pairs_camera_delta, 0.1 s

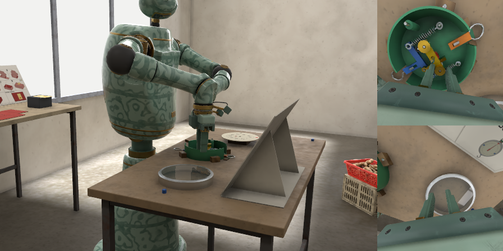R 45 75 1359, -3 98 21, 31 21 -93, 27. L 58 85 1610, -2 98 20, 38 19 -90, 28. Base. Camera 458, 2 -98 -21

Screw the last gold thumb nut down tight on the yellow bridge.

R: position x=+0 y=+0 z=+0 | L: position x=+1 y=-1 z=+0 rotation rx=+0.0 ry=+0.5 rz=+0.1 grip=-9 | base forward=+0 left=+0 turn_left=+0.0
